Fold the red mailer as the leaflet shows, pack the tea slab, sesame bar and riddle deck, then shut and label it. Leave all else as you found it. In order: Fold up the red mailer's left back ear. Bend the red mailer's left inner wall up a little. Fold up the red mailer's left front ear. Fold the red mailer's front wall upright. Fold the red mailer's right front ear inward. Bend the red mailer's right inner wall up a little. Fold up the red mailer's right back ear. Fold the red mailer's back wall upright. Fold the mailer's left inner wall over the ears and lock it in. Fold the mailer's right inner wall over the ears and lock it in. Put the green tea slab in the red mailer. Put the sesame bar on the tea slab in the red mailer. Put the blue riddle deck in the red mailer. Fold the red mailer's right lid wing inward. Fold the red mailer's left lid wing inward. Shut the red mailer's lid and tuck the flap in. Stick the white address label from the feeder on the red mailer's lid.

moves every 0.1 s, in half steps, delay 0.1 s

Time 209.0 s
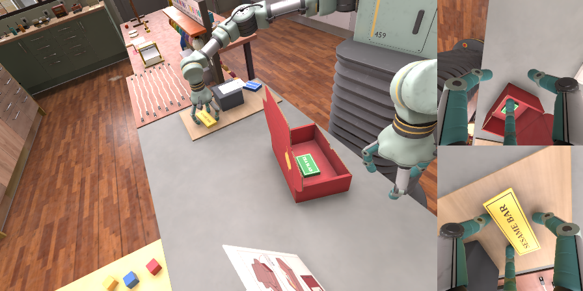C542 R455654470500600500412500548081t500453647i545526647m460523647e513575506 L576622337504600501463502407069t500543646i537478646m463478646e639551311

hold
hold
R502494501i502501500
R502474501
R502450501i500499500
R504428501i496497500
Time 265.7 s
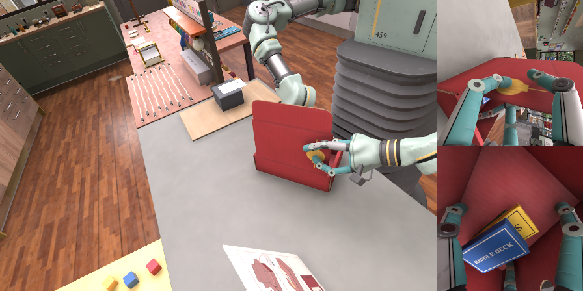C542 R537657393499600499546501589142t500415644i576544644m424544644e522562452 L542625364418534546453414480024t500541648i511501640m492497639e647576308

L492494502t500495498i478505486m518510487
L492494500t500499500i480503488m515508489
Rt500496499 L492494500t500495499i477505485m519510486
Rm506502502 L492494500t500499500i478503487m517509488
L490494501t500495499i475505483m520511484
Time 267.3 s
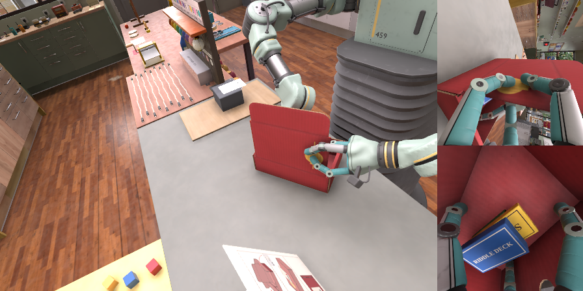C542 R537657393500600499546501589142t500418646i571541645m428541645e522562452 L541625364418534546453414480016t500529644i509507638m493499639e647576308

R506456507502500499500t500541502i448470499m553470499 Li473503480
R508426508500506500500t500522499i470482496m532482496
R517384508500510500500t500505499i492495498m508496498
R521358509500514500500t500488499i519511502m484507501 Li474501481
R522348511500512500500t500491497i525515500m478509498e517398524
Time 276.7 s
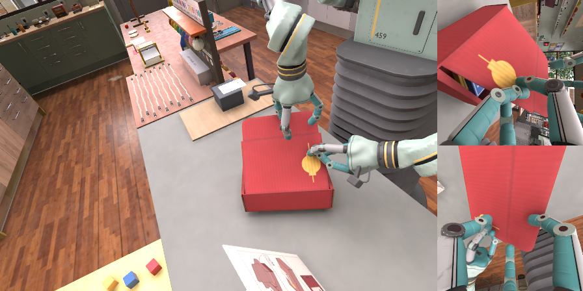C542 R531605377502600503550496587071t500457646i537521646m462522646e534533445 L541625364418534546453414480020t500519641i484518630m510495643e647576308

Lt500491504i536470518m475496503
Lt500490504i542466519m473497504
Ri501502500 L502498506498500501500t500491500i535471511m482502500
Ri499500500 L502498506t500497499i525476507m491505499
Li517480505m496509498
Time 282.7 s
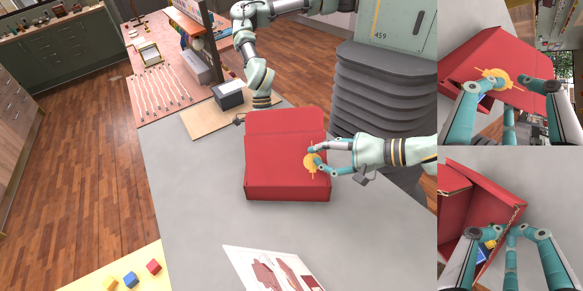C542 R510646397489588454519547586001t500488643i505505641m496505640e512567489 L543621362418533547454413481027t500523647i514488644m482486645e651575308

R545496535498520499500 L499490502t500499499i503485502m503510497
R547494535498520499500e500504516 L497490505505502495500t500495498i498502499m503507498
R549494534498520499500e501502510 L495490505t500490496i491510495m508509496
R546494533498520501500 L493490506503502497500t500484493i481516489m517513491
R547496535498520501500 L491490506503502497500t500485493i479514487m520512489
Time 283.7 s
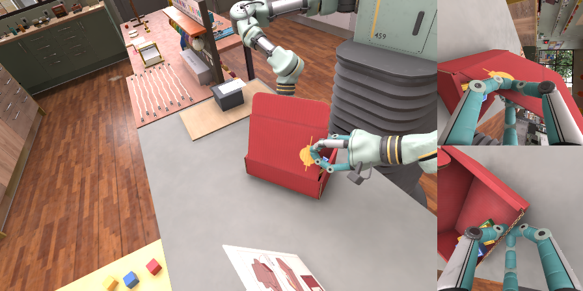C542 R526646410478588459542547578000t500489643i505505641m495504640e512569494 L540618362420535550450416479002t500508640i508500640m490494641e649573308

R526496520498512501500 L495494505502500499500t500480487i472511477m529517476
R518496514
R511498509498504501500 Lm529518475
Lt500480486i472512476
hold
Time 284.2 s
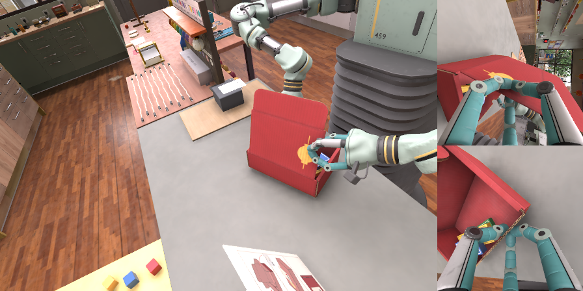C542 R531646413475588461548547574000t500489643i505505641m495504640e512570493 L539617363421534551450416478001t500507641i507501640m490493642e648574308

R503496503
Lm529518473
Li472512475
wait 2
L517494502489502507500
L531494500483502513500
L526494489491504506500
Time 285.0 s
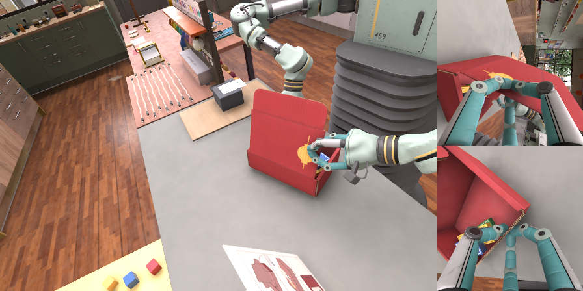C542 R531646414475588461549547574000t500489643i505505641m495504640e512570493 L540617363421534551450416479001t500507641i507501640m490494642e648574308

L510498477509502494500t500478485i471512474m531518473
L495510472521500484500
L490522478521500484500i471513474
L492522488514500490500m531518472
R502498506500502500500t500525483i475483476m525484477 L496512495
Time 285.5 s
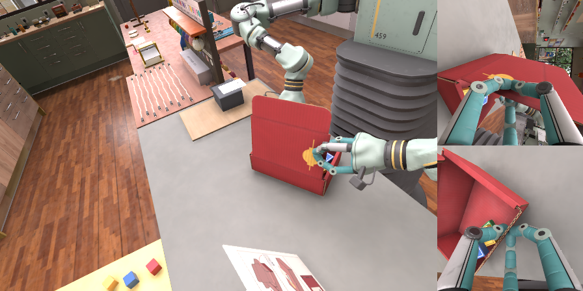C542 R531646413475588460548547574000t500488643i505505641m495504640e512570493 L542618360423534553448418477001t500507641i506500641m490494642e652578308

R502496506t500523484i476484478m524485479
R502496506502502499500t500522485i477485479m522486480
R502496506504502499500t500517490i484489487m516489488
R502496506t500503498i499498499m500498500
R502494506502504499500t500493503i511505505m489505506 Lt500478484
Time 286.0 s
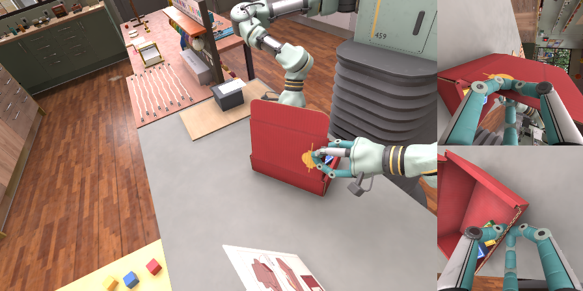C542 R532646413475589461549546574001t500488644i505505641m495504640e512570493 L541619359423534555447419475001t500507642i506500641m490495642e652580308

R503494503502504499500t500490503i514507506m486507506
R509494502503502497500t500489503m487507505
R516492498507502496500t500493501i507504502m493504502
R521492494509500494500t500495500i506503500m494504500
R525492491509500494500t500499499i504502500m497502500
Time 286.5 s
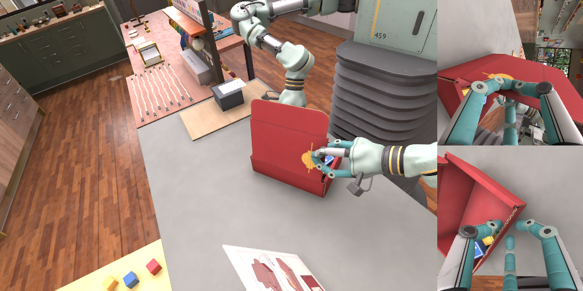C542 R533645414476590464551543574028t500476647i518511647m481510647e512569491 L541620359423534555447419475001t500507642i506500641m490495642e651580308

R526492491509500494500t500497500i505503500m495503500e503484464
R526492491509500494500t500497500
R526492491511500493500t500494500i505503500m495503500
R526494491511500493500t500497500i503502500m497502500
R528494490511500493500t500495500i505503500m495503500
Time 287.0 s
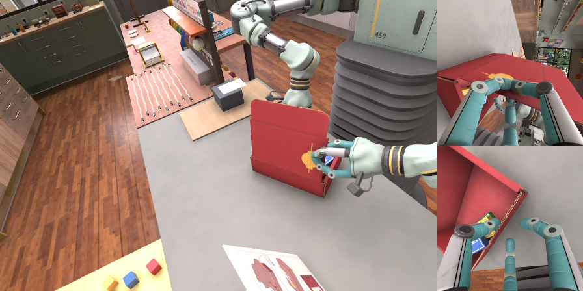C542 R538644412480593470553536577041t500471647i524514647m476514647e512566484 L541620359423534554447419475001t500507642i506500641m490495642e651580308

R528494490509500494500t500497500
R526492491509500494500t500495500i505503500m495503500
R526492491509500494500t500497500m497502500
R526492491509500494500t500495500i505503500m495503500
R528494490509500494500t500497500i503502500m497502500
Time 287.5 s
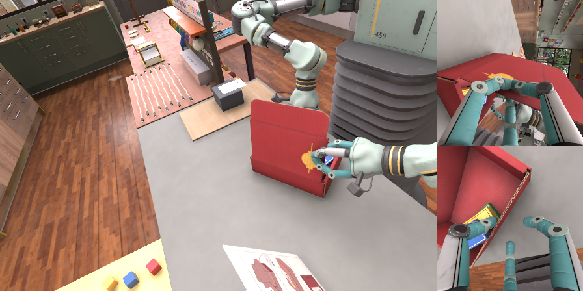C542 R543643410484596476554528579055t500464647i531518647m469518647e513564478 L541620359423534554447419475001t500507642i506500641m490495642e651580308

R528494490509500495500t500495500i505502500m495503500
R530494490509500495500i503501500m497502500
R534494487509500494500t500495500i505503500m495503500
R539494485509500494500i503502500m497502500
R541494483509500494500t500495500i505503500m495503500
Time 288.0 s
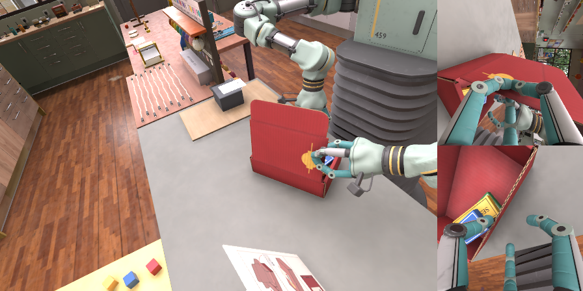C542 R549642408488598483555521581067t500458647i536520647m464521647e515563471 L541620359423534554447419475001t500507642i506500641m490495642e651580308

R543494482507500494500i503502500m497502500
R543496482507500494500t500494500i505503500m495503500
R543496482507500494500t500496500i503502500m497502500
R543496482507500496500t500494500i505503500m495503500
R541494483507500496500t500497500
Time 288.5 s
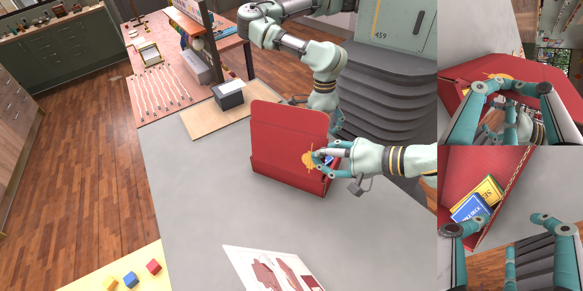C542 R557642404492599488556514582081t500450647i542524647m458524647e517564462 L541620359423534554447419475001t500507642i506500641m490495642e651580308

R543494482507500496500t500495500i505503500m495503500
R543494482507500494500i504502500m496502500
R543494482507500494500t500495500i505503500m495503500
R539496483507500494500
R528496490
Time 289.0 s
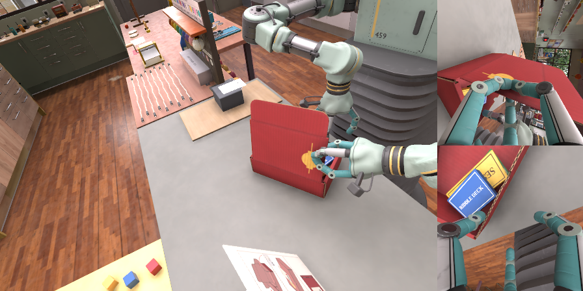C542 R566641400496600493556508582095t500444647i548528647m452528647e521564453 L541620359423534554447419475001t500507642i506500641m490495642e651580308

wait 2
R502498501
Rt500501499
Rt500502499
hold
R502500501
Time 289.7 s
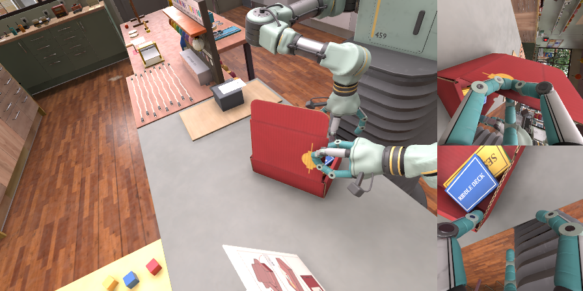C542 R569641399497600495557506582100t500441646i550529647m450529647e523565449 L541620359423534554447419475001t500507642i506500641m490495642e651580308

R507514496500502500500t500502500
R509532489
R509548489
R507556494500502500500
R502558499
R495554505t500500501
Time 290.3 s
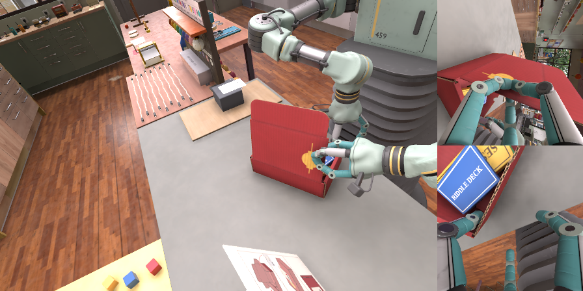C542 R571647397497600495557505582099t500443646i550529647m450529647e524570447 L541620359423534554447419475001t500507642i506500641m490495642e651580308

R482538511t500499501
R470520519
R461504523
R457500524
R456498522
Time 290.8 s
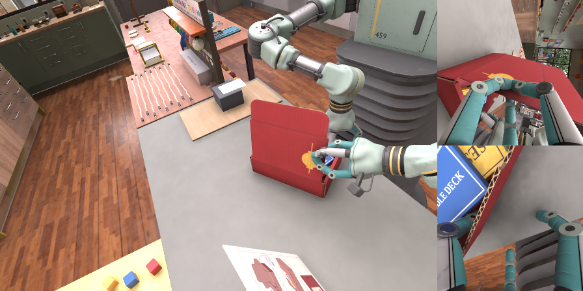C542 R567655399497600495558505581100t500442647i550529647m450529647e523575450 L541620359423534554447419475001t500507642i506500641m490495642e651580308

R455498518
R452498515
R451496511
R451498509
R451498509
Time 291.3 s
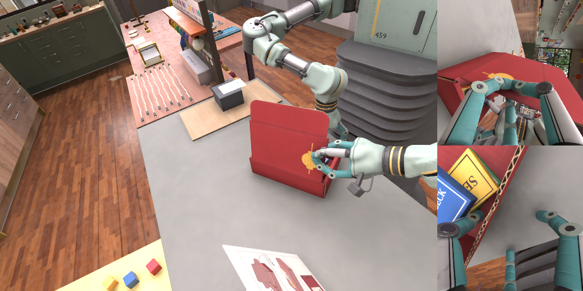C542 R558655402497600495558505581100t500442647i550529647m450529647e519573457 L541620359423534554447419475001t500507642i507500641m490495642e651580308

R451498511t500500499
R453498517
R456498522t500499499
R460498527
R472494535t500498500
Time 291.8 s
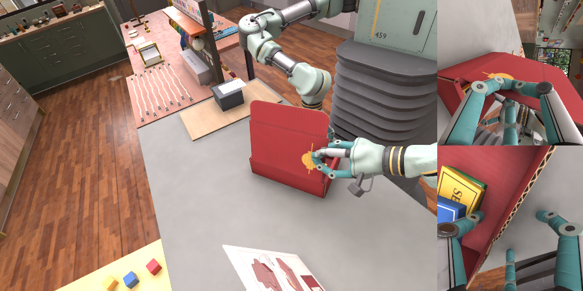C542 R548655404497600495558505581099t500443646i550529647m450529647e516572464 L541620359423534554447419475001t500507642i507500641m490495642e651580308

R486482539e490482534
R502444537e493452529
R510408528e497430526
R511412518t500501501
hold
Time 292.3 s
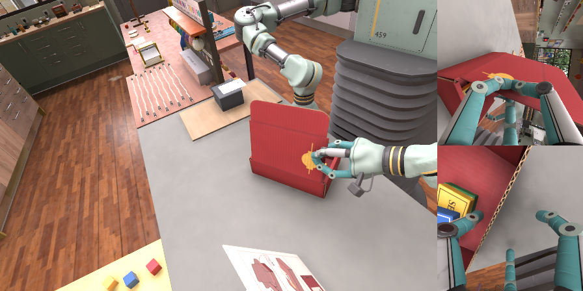C542 R545648411497600495558506581100t500441646i550529647m450529647e514566471 L541620359423534554447419475001t500507642i507500641m490494642e652580308

Rt500501500
hold
hold
hold
R501498502
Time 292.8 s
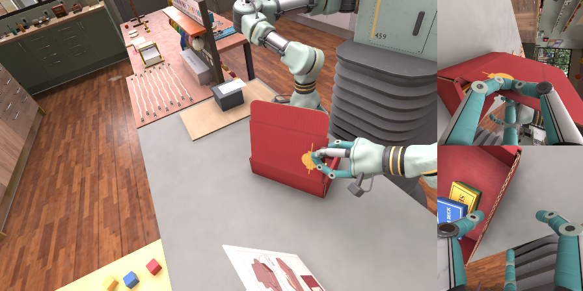C542 R546642412497600495558506581099t500442646i550529647m450529647e515561473 L541620359423534554447419475001t500507642i507500641m490494642e652580308

R501472502500498500500 L502508501
R498428501 L506516498
R496386495502496499500 L507522496
R498362484 L509528494
R501356473504498499500 L505528488t500477483m532518471
R505354464 L500524484i470512473
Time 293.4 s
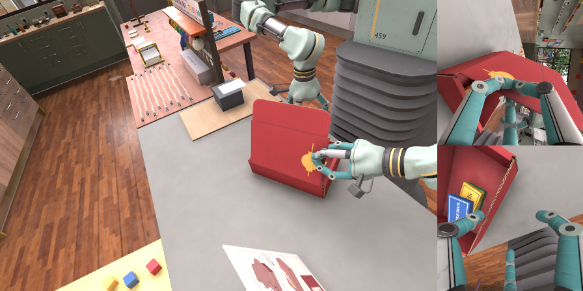C542 R545628411497600496557505582099t500442646i550529647m450529647e516552474 L541621358423534554447419475001t500508642i507502641m491495642e652582308

R505356459503500497500 L495518481
R505356459503500497500 L493514481
R503356458503500497500 L496512485t500476483i469511473
R500358454
R490370441498500501500
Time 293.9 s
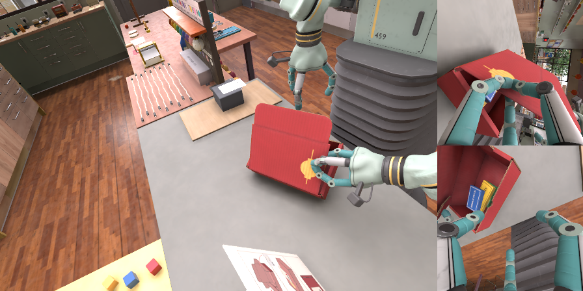C542 R546600403499600498556502583099t500442646i550529647m450529647e522534470 L540623355423534554447419475001t500508642i508502641m492494643e652585309

R475392422493500504500
R455418402488500508500
R441440390484500511500
R433454383483500513500
R430462380481500515500
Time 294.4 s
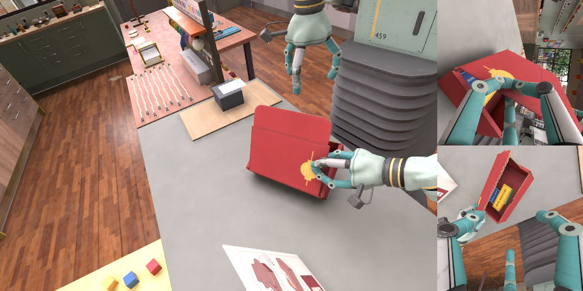C542 R540579387496600493556507582099t500442646i550529647m450529647e532523460 L540624354423534554447419475001t500508642i507502641m492494643e652585309

R431478384481500515500
R433506390483500513500
R445524413
R465524447493500504500
R484512478
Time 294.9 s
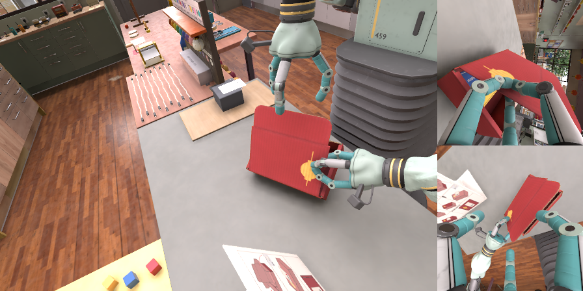C542 R527576363489598483555521581099t500442646i550529647m450529647e539527443 L540624354423534554447419475001t500508642i507502641m492494643e652585309

R495502497 L503506503
hold
hold
R467500538503492497500 L506502507496500501500
R432502570507486494500 L509500510491500505500
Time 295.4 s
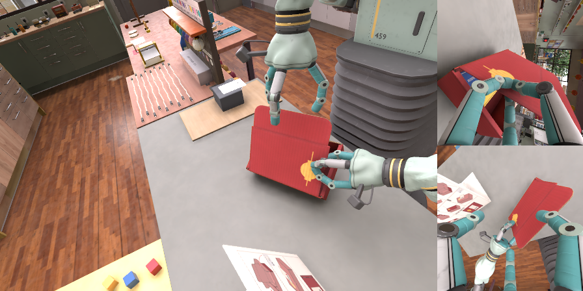C542 R524578360488597481555522581099t500442646i550529647m450529647e540529441 L540624354423534554447419475001t500508642i507502641m492494643e652585309

R402502603510480491500 L512498515486500508500
R392502614509476489500 L511496518482502511500
R393502616511474489500 L513494519481502513500
R393502616509474489500 L513494519481502513500
R394504614509474489500 L513496519483502513500
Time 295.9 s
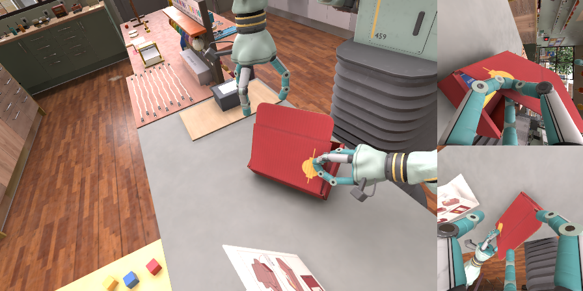C542 R507578377495599486545515588099t500442646i550529647m450529647e532530452 L541623356421534551452414483001t500508642i507502641m491494643e653583308

R398512613509474487500 L513496517482502511500
R413538608507474488500 L511498516484502511500
R434570599505474488500 L510496514486502510500
R469606577502476491500 L509498512488500508500
R498630554500478492500 L508496512489500507500
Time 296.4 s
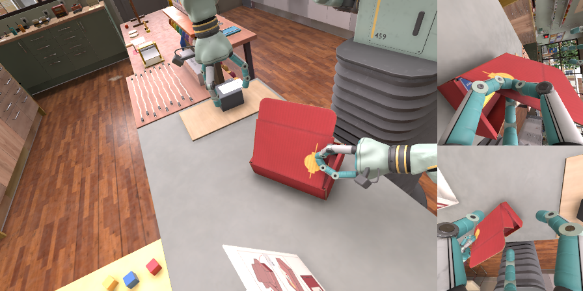C542 R488583398505599491529507595099t500442646i550529647m450529647e525535461 L544622359419533549459409494001t500508642i507501641m491495643e654580308

R525644537496482493500 L508494512489500507500
R535646528494484493500 L508494512491500506500
R540648524495484495500 L507494511493500506500
R539644521495486495500 L504494507
R535634515495488497500
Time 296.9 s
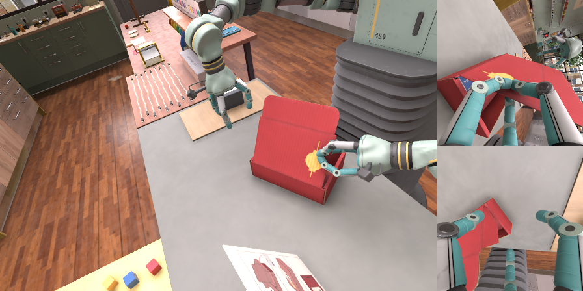C542 R490611406511599491516507598099t500442646i550529647m450529647e516549475 L545622360418532546463407500001t500507642i507501641m491494643e654577308

R529620507497492497500
R525606500
R521596494
R520590490
R518584491
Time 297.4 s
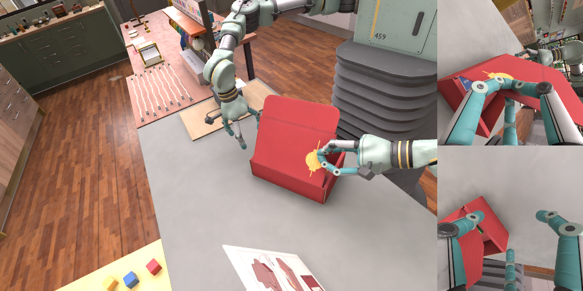C542 R496636407514599490511508599099t500442646i550529647m450529647e513564478 L545622361417532546464407500001t500507642i507501641m491494643e654577308

R515560494498500501500
hold
hold
hold
hold
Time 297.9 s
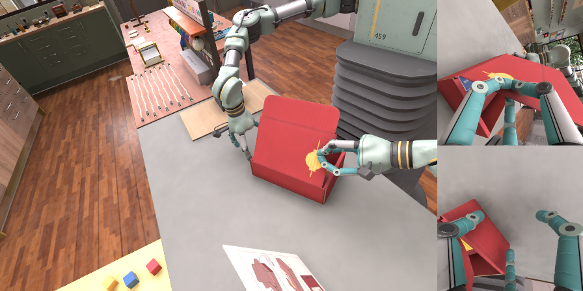C542 R498648406514598490511509599099t500442646i550529647m450529647e513571476 L545622361417532546464407500001t500507642i507501641m491494643e654577308

hold
R502498493 L501498504496500501500t500478485i471512475m529518473
R504498484500502500500 L501500504495502504500t500485491i479508485m521513484
R508498477 L503500503491502505500t500495497i492503496m508505496
R508496477500504500500 L503502503489502507500t500501500i501500500m500499500
R508496483 L505500503486502510500t500502500i501499500m499499500
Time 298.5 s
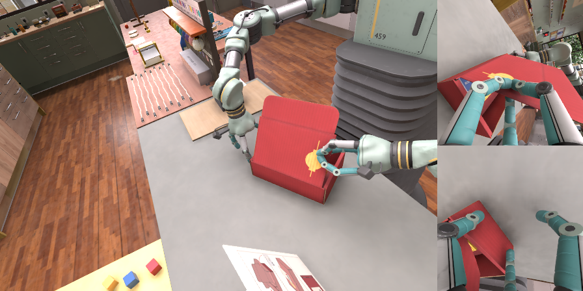C542 R499648403514598489512509599099t500442646i550529647m450529647e514571474 L545622361417532546465406503002t500508643i507500642m490494644e654577308

L505500505487502512500t500499499i499500499m502500499
L505500505487502512500t500500499i499500499m501500499
R502498501m499498500 L505500505486502510500t500502499i502499499m499499499
Rm498498500 L505500503488500509500t500512502i510492503m492495501
Rm498497500 L505500503489500507500t500511503i507493503
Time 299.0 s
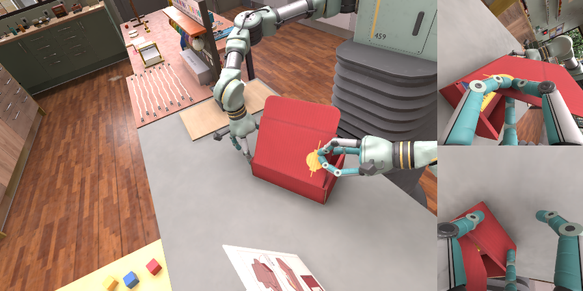C542 R499648401514598489512509599099t500442646i550529647m451530647e514571472 L546623361416530544472405512009t500512643i510499642m486492644e655578308

L504500505t500519503i512490504m487492502
L504500505t500514502i507493502
L506500507t500511501i510491502m487493501
Rm499498499 Lt500503500i509492501m489495500
L507500504t500502500m490495500
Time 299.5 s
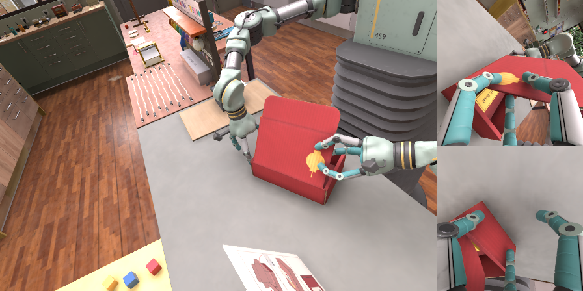C542 R499648401514598489512509599099t500442646i550529647m450529647e514572472 L546623361415530543475405516047t500533646i524487646m470482646e655577308

L507498502t500503500i506496500m493497500
L509498502m500500501
Rm498500500 L509498502t500505500i505498500m501501500
L510498499m502501500
L510498499t500505500i505497500m499499500
